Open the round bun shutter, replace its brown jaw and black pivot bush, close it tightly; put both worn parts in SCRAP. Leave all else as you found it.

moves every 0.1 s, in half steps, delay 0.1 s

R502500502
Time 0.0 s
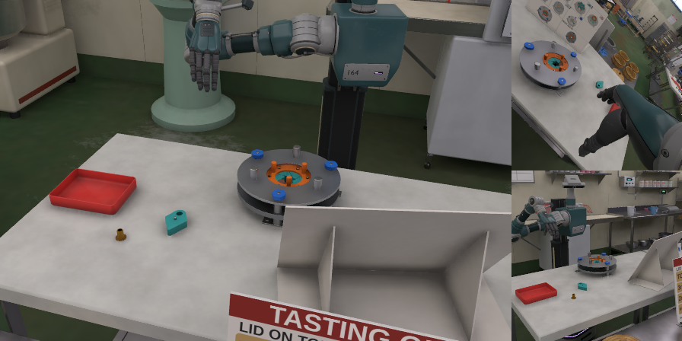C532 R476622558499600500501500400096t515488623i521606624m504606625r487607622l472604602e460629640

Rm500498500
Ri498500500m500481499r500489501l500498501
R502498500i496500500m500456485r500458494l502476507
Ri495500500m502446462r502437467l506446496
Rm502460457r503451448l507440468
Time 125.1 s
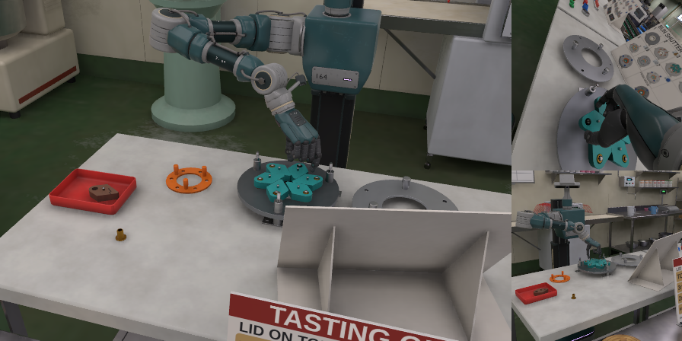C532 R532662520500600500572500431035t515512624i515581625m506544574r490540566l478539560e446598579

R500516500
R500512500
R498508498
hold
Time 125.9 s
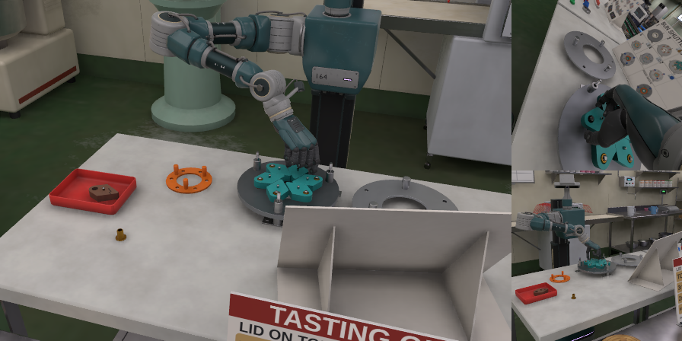C532 R531666520500600500572500431035t515512624i515581625m506544574r490540566l478539560e446600579

hold
hold
R504500499
hold
Ri500502500
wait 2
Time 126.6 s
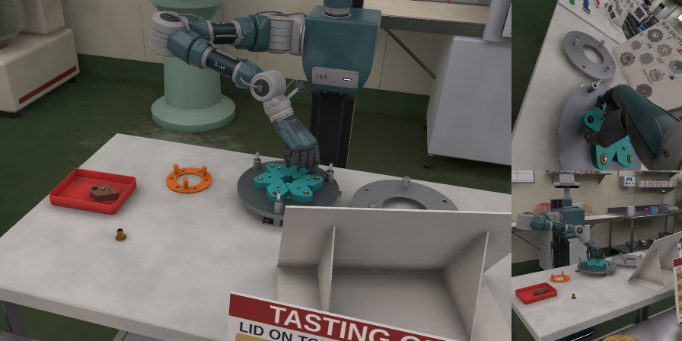C532 R531666519500600500572500431035t515512624i515580625m506544574r490540566l478539560e446600579

Rt500505500i499495500
hold
Rt500505500i500495500
Rt500504500i500495500
Rt501506499i501493499l501500499
Rt501514498i502486498m500500497r500500497l501500497
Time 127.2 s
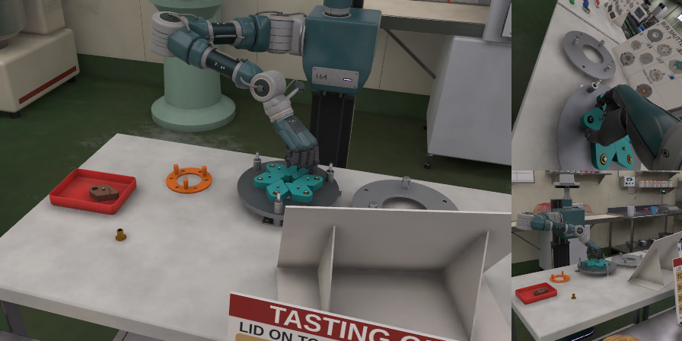C532 R531666519500600500572500431028t515516625i515576625m506544574r490540566l479539560e446600578

Rt501520496i502480496
Rm500500497r500500497l501500497
R502494502t501522495i502479495m500500497r500500497l501501497
R502488502m500500497
R502478502t502521496m500500497r500500497l500500498
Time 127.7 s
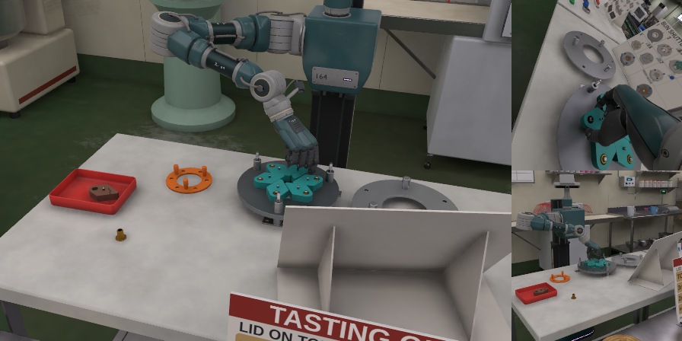C532 R531666519500600500572500431027t515518624i515575625m506544570r490540562l479539556e446600579

R502468502m500500497r500500497l500500498
R495456495500502502500
R485446484m500500497r500501498l500501498e498474512
R465450463e494482515
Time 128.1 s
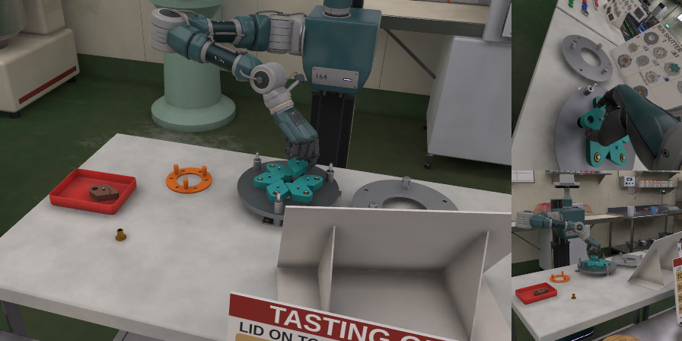C532 R531659519500600500572500431027t515518624i515575625m506544566r490540559l479540553e446598580

R444464443e494494513
R427482429m500501498r499501499l500501499
R420494424
R420506424
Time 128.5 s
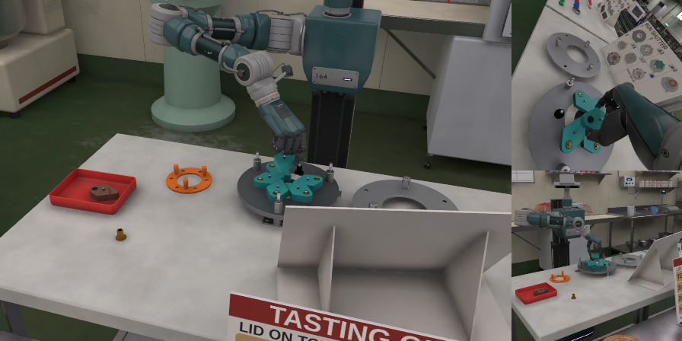C532 R522652510500600500572500430027t515518624i515575625m506544564r490541557l479540552e445596582

R423514426r500501499l500501500
R423522426e507524481
R423528428e512522474
R427536429e515530469
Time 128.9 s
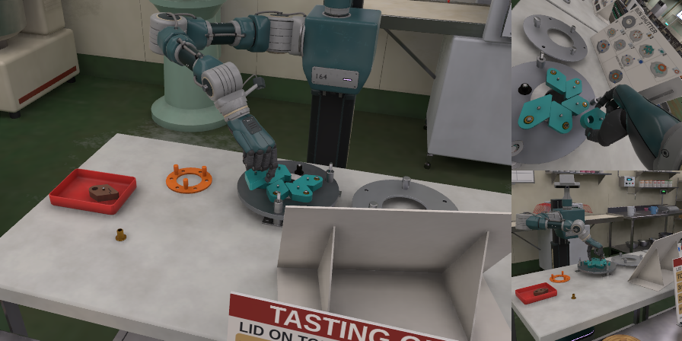C532 R502654493500600501572500430027t515518624i515575625m506545562r490542556l478542551e446601579

R430546433e518540464
R440554443e520542464
R454560457e519538470
R473556472e516530477
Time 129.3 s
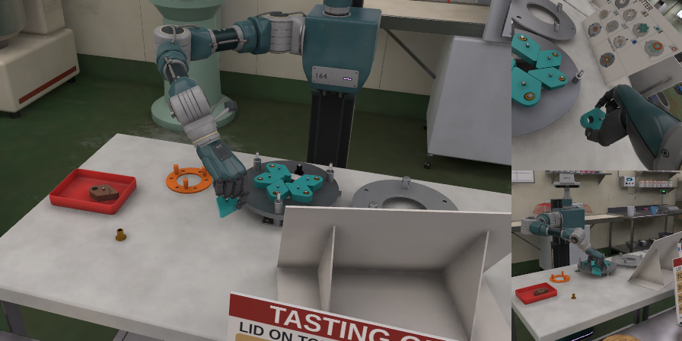C532 R487664479500600501572500431027t515518624i515575625m506545562r490542556l478542551e449608572

R488546488e510524488
R499532496
R502524502
R502514502
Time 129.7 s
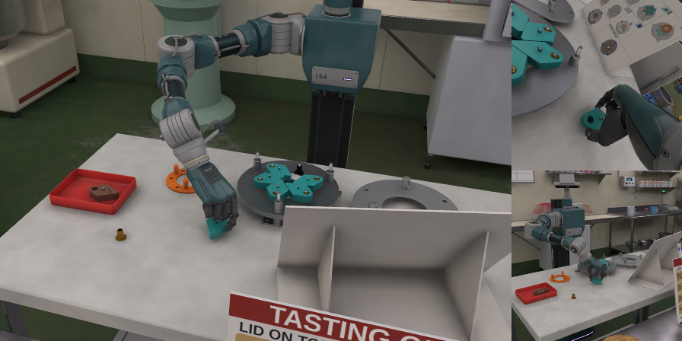C532 R483674475500600501572500431027t515518624i515575625m506545562r490542556l478542551e452613568

R502506502498500500500
hold
hold
Rt500516497i502484497
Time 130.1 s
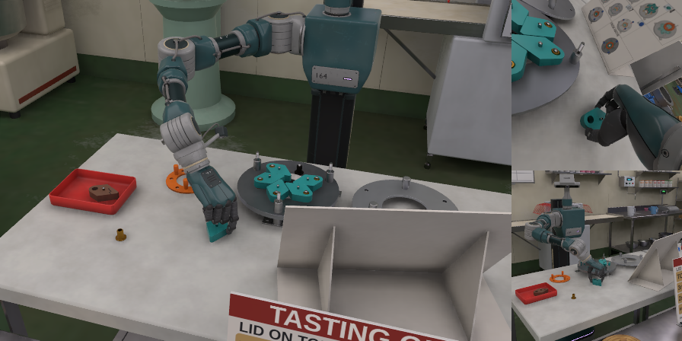C532 R483676475500600500572500431028t515516624i515575625m506545562r490542556l478542551e452614569

R502500502t500505499i501495499
Rt500499500i500501500
R502498502t500499500i500501500
R502490502t500499500i500502500
R502482502t500498500i500502500
R502476502t500495500i500506500m500499502r500499501l500499501
R503474504i500505500m500499506r500497503l500500503
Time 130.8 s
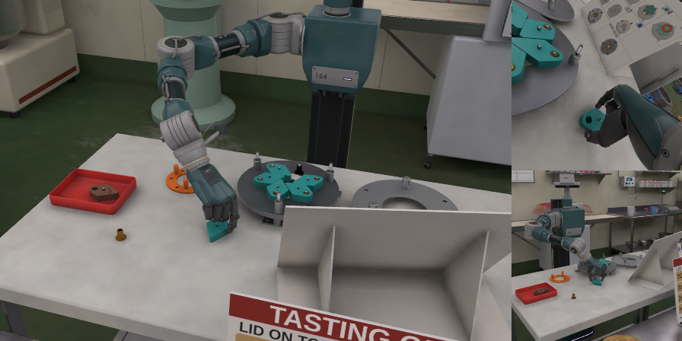C532 R483673475500600499572500431032t515514624i515578625m506545562r490542556l478542551e451613569

R502468502t500498500r500499506l500499504
R502464502m500500506r500499505l501498506
R502474502m500500506
Rr500500502l500500502
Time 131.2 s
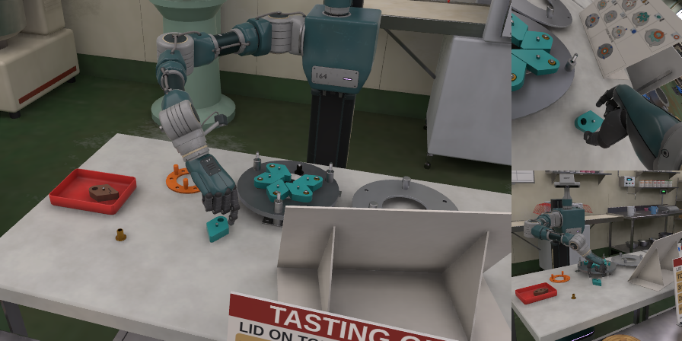C532 R483668475500600499572500430037t515511624i515582625m506544569r490540562l478540556e451611569

Rm500500503r500500502l500500502
Rr500500502
Rr500500502
Rt500498501i501504501m500500505
Rt500491501i504511501m499504522
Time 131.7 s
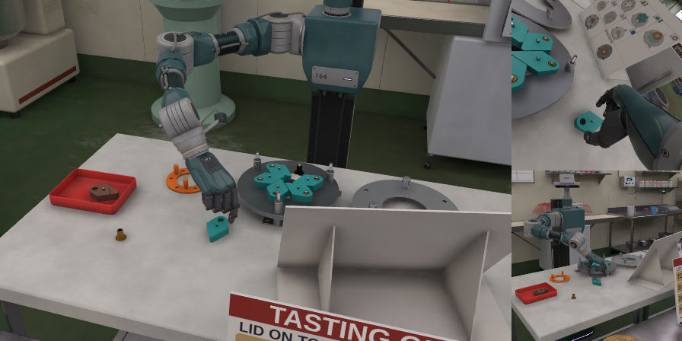C532 R483667475500600500572500430037t515511624i515582625m506544574r490540565l478540559e451611569

Rt500483500i505515501m499527543
Rt500481498i506518498m500552543
Rt500486498i506512498m501554526r500500501
Rm501536506
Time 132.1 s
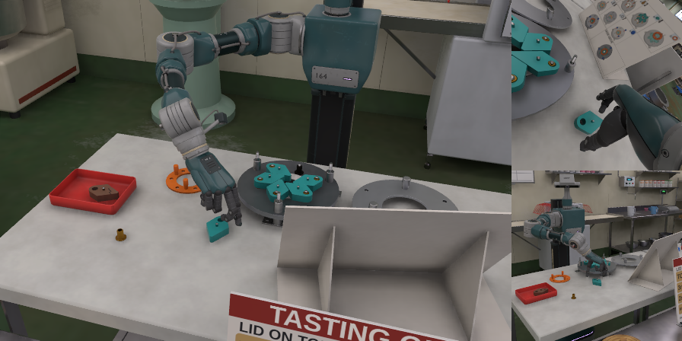C532 R483667475500600500572500431084t515492624i521602625m505581624r490540565l478540559e451611569

Rm501516499
hold
Rm500502500
R504490501t500509501i500493501m500494500
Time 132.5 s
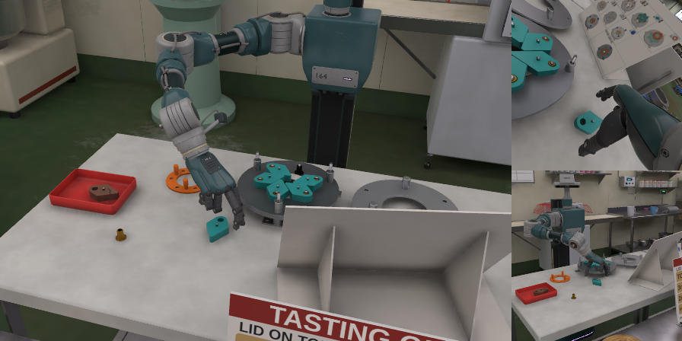C532 R483667475500600500572500431096t515488623i524606624m506606625r490540566l478540559e451611569

R507470505t500515501i500487501m500488500
R512452512t500515501i500486500m500487500
R522442523500502500500t500513500i500488500m500487500e492468512
R535446537t500514500i500488500m500487500e488462522
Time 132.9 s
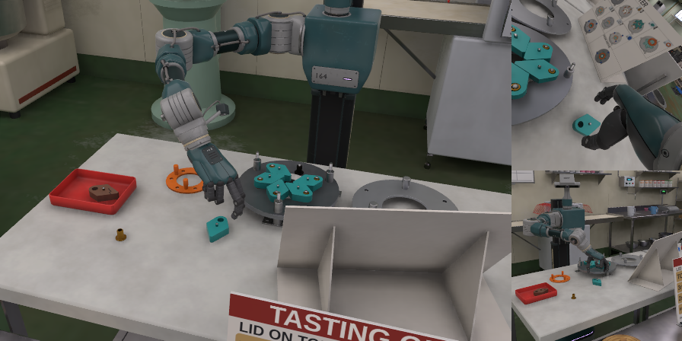C532 R485660476500600499572500430074t515503624i524591625m506594625r490540566l478540559e450608570

R551450550t500514500i500487500m500488500
R564460564t500513500i500488500m500488500
R571468573502502500500t500510500i500488500m500488500
R576482576t500507500i500495500m500489500
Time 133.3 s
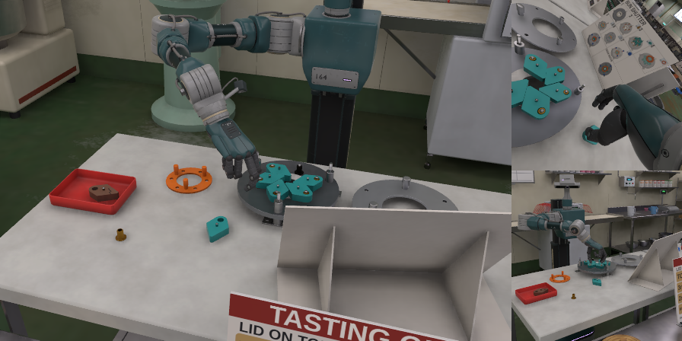C532 R495651487500600499571500430041t515520624i524575625m506578625r490540566l478540559e447601577

R578492578t500502500i500495500m500496500e489478528
R578500576500502500500t500499500i500499500
R576504576t500506498i499495499m500497499r500500499l501500499
R576510576t499500500i500499500m500499500r500501500l501499500
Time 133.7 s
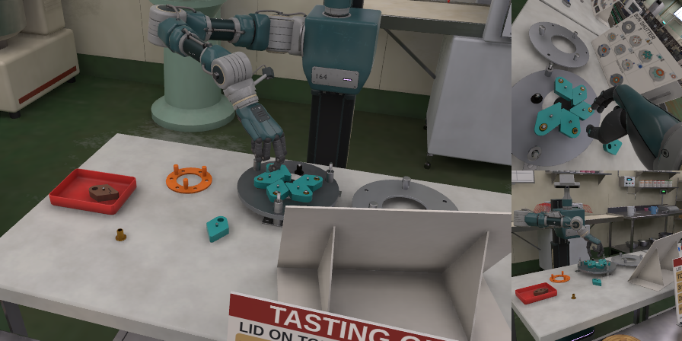C532 R511650503499600500570500428032t515523624i524569625m506571625r490540566l478540559e444596583

R571516573t500504500i500498500m500499500r500500499
R564520566502502500500t501512498i499494499m500495499r500500498l500500498
R554520556t501500500i500499500m500500501r500500501l500500501e503494495
R544520543t500496501i500502501m500500501r500500501l500500501e507494491
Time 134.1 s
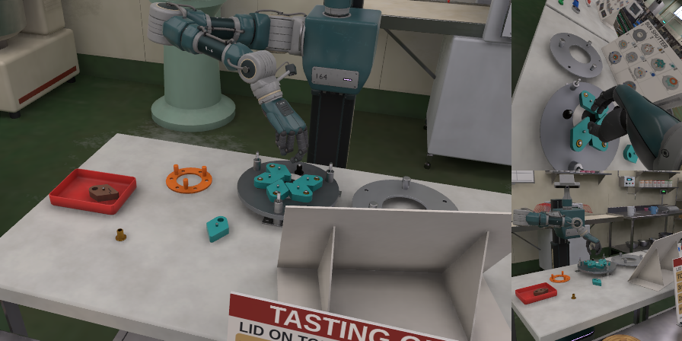C532 R525653517499600500569500428018t516532623i523564625m506567624r490540565l479539558e444595584

R534524533i501504501
R524524522
R512514512
R505504505
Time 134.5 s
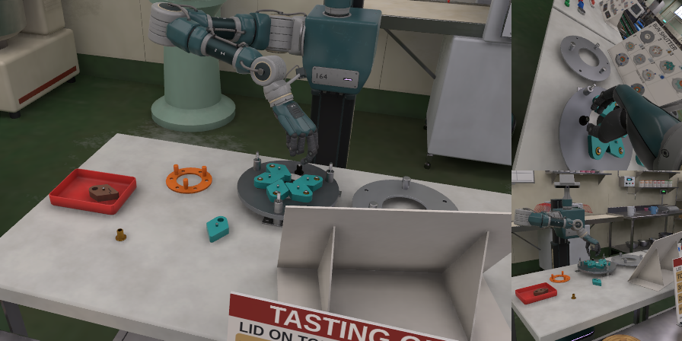C532 R531658522500600500569500428027t515526625i524568626m506568626r490540566l479539560e445595582

hold
hold
R502512502
R502524502
R502530502
